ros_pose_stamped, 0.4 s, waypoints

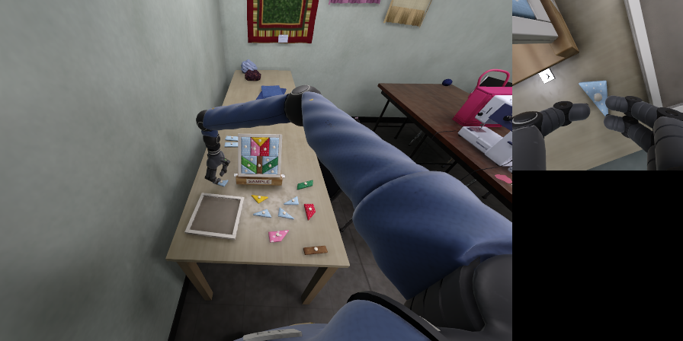R 909 -52 45, -1 0 -100, -67 74 0, 20, tips 0 -22 159, 15 20 160, -15 20 160. Base. Head -17 43. Camera 138 -28 811, 69 -21 -69, -30 -96 0
pose: {position: {x: 0.9093, y: -0.0516, z: 0.0446}, orientation: {x: 0.360, y: -0.933, z: 0.001, w: 0.004}}
gripper: {position: 0.0199}
thumb: {thumb_x: 0.0000, thumb_y: -0.0222, thumb_z: 0.1586}
index: {index_x: 0.0152, index_y: 0.0202, index_z: 0.1600}
middle: {middle_x: -0.0152, middle_y: 0.0202, middle_z: 0.1600}
base: {forward: 0.0000, left: 0.0000, turn_left: 0.000}
head: {pan: -0.301, tilt: 0.757}

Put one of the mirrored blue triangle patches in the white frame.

pose: {position: {x: 0.9103, y: -0.0507, z: 0.0119}, orientation: {x: 0.359, y: -0.933, z: 0.001, w: 0.002}}
thumb: {thumb_x: 0.0000, thumb_y: -0.0230, thumb_z: 0.1584}
index: {index_x: 0.0152, index_y: 0.0201, index_z: 0.1605}
middle: {middle_x: -0.0152, middle_y: 0.0201, middle_z: 0.1605}
